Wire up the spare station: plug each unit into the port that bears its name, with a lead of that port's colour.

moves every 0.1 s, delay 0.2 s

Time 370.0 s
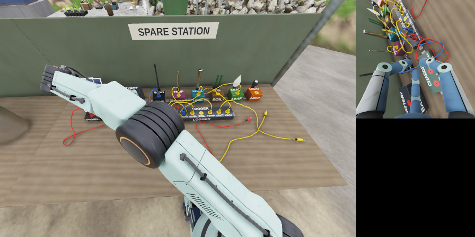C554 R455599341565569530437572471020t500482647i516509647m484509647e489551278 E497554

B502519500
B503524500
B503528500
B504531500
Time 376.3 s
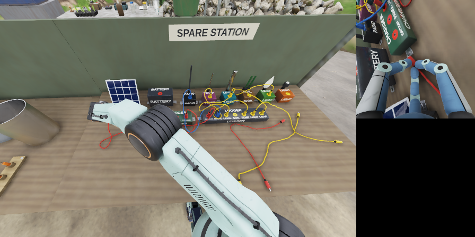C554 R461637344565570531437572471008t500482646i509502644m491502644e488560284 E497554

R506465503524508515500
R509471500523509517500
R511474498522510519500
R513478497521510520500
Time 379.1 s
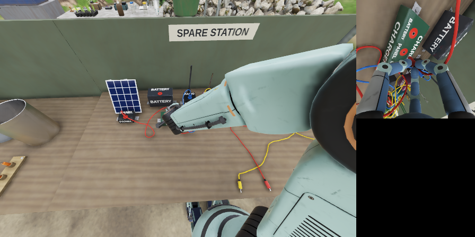C554 R498621345496572569495431572008t500482646i509502644m491503644e541510262 E497554

hold
R500503499501501500500
R500506499501501501500
R500507498
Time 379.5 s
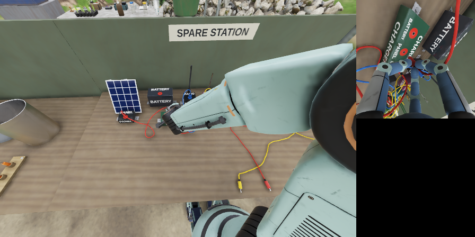C554 R498621345496572569495431572008t500482646i509502644m491503644e541510262 E497554

R501506498500499501500
R501505500
R502505503
R502505505
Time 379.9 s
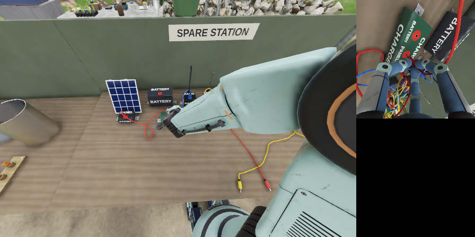C554 R498624345495572570496430572008t500482646i509502644m491503644e540511263 E497554

R502505504
R501506501
R500507498
hold
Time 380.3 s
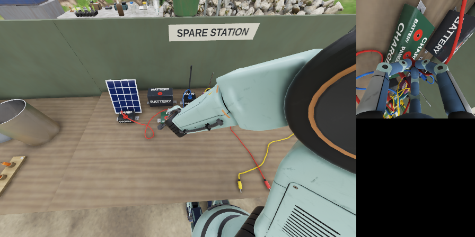C554 R499626346495572570496430572008t500482646i509503644m491503644e540512265 E497554

hold
R500503500500500500500
hold
hold
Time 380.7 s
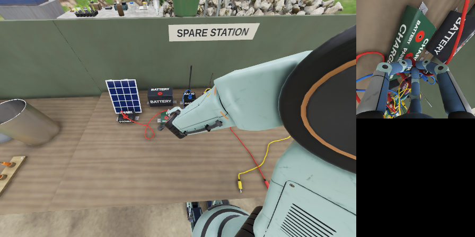C554 R499627346495571570497430571009t500482646i508504644m491504644e539512266 E497554

R499507498
R499512497
R500516497
R500516497m510495495
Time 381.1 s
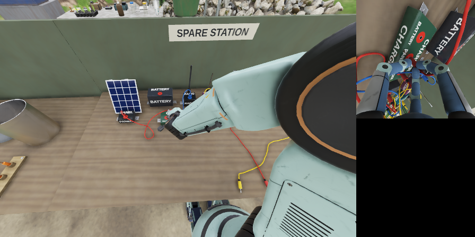C554 R499628345495571570497430571009t500482646i509505644m492505644e538512266 E497554

R500514497m509493495
hold
hold
hold
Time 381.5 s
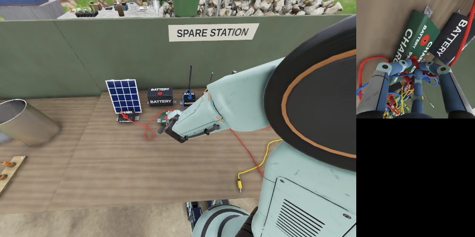C554 R499630344495570571497429570017t500482646i509513645m492513645e537513268 E497554

R500505503
R500500506
R499497507
R500497505
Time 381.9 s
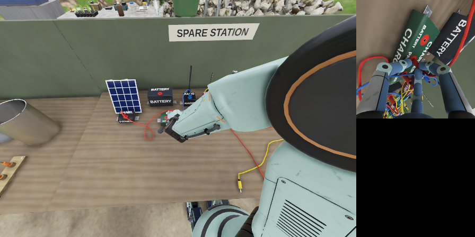C554 R499629345495570571497429570014t500482646i509510645m492511645e537513267 E497554

R500498503i490497495m510497495
Ri490499496m509500496
Ri490501496
hold
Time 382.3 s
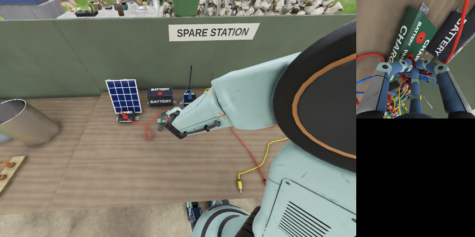C554 R499628346495571570496430571008t500482646i509503644m492504644e538513266 E497554

Ri508506503m492506503
R500500500i509507503m491507503
R500497498i510508503m490507503
R501488488i505503501m496502501
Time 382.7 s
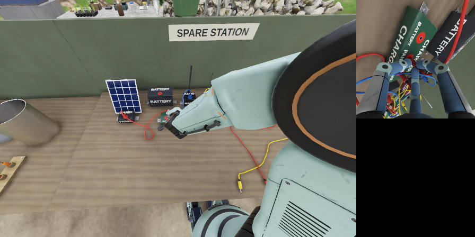C554 R499628346495571570496430571013t500482646i511506645m489506645e538513266 E497554

R502476478i501500500m500499500
R503467474501499496500i498499499
R504464475501497491500
R505467480500495484500
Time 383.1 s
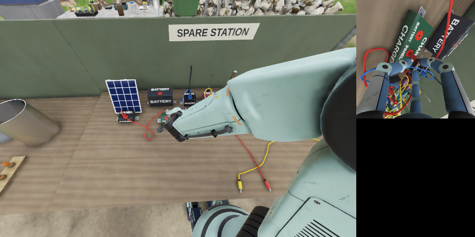C554 R499621340495571570496430571023t500482647i517510647m483510647e542510261 E497554

R508474486498494479500i499499500
R512479488494494476500
R516482487491495476500
R521485485487496477500
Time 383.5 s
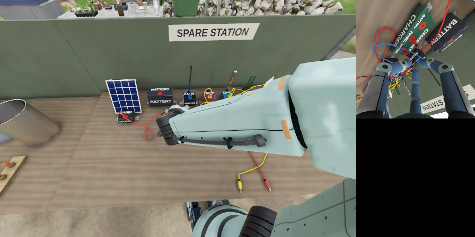C554 R503608332507571570473434570021t500482647i516509646m484509647e550506250 E497554

R526488483483496479500
R530490481480497481500
R533493480478499484500
R536496478476500487500
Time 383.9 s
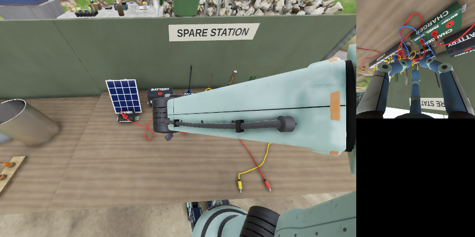C554 R513602325527579556450462578020t500482647i515509646m484509647e554505246 E497554

R540498477476501490500
R542500477476503492500
R544502476475504494500
R545505475475507496500
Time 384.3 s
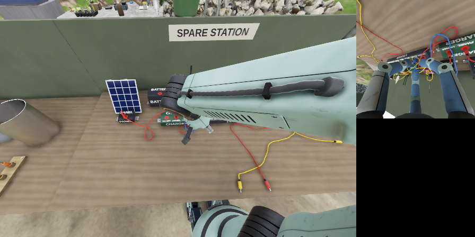C554 R530600315541587527446499584020t500482647i515509646m484509647e557504243 E497554

R546507475476509498500
R546509475477512499500
R546511476477514500500
R545513477478516502500
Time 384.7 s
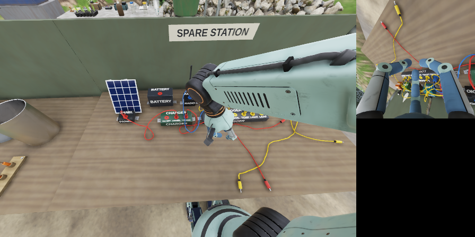C554 R549602303545589491455531584020t500482647i515509646m484509647e556504241 E497554

R545514477479518503500
R543516478481519504500
R543519478481520505500
R542522478483520505500
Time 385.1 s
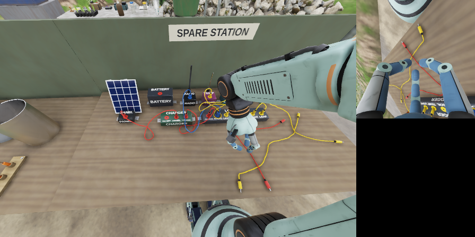C554 R567608291535582454473556578020t500482647i515509646m484509647e553505248 E497554

R540526479486517504500
R538533479492510503500
R534537481
R522535486500500499500
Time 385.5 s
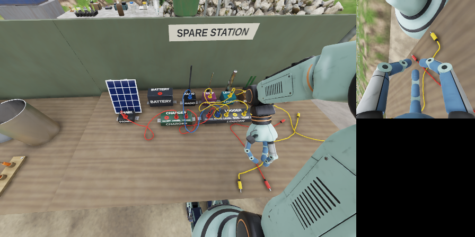C554 R584618281512570430487571569020t500482647i515509646m484509647e557511265 E497554

R512530492
R505519498
R503509499
R501503499
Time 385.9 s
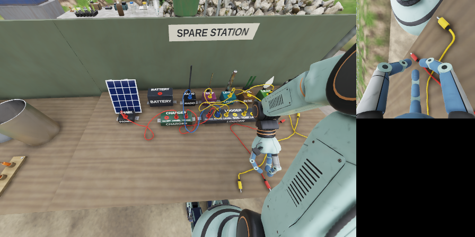C554 R592631276511569429488572568020t500482647i515509646m484509647e564516275 E497554

hold
hold
R504506495500499500500
R508511490500498500500
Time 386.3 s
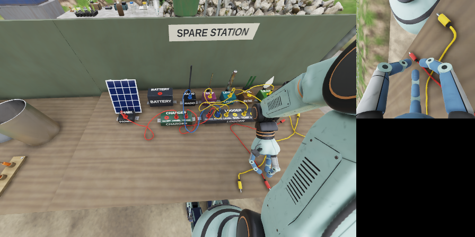C554 R592633276512570429488572569020t500482647i515509646m484509647e564517276 E497554

R507512487500498500500
R504512486
R502512490
R501511494
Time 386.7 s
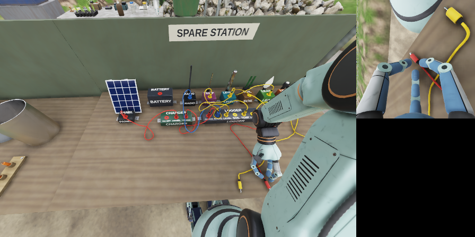C554 R595637272513570429486572568020t500482647i515509646m484509647e566518277 E497554

R501508498
R500505499
R500504499i501504501m500504501
Ri501505502
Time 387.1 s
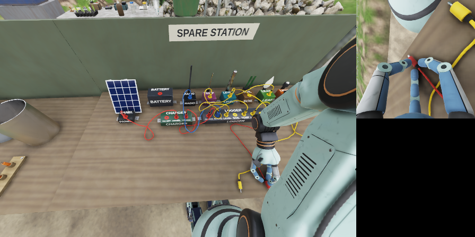C554 R595640269513570430486572568018t500482647i515505645m485505645e567519279 E497554

Ri501506502m499506502
Ri502507502m499507502
Ri489497499m512498499
Ri481494491m519494491
Ri483494491
Ri488498493m511499494
Ri489500495m510501496
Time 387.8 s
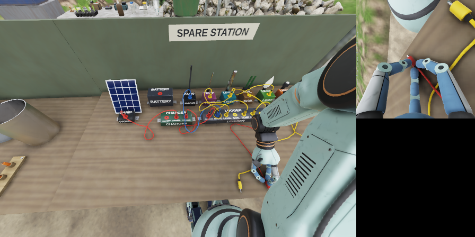C554 R595641269513570430486572568009t500482647i509502644m491502645e567520280 E497554

Rm510502496
hold
hold
hold
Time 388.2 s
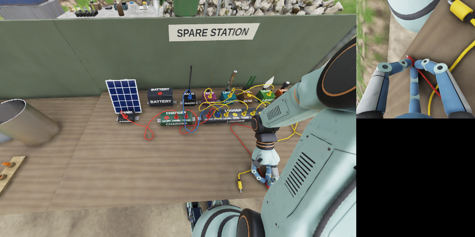C554 R595641269513570430486572568008t500482646i508502644m491502644e567520280 E497554

hold
R495485502
R489469503
R479459502
R469459502500502500500
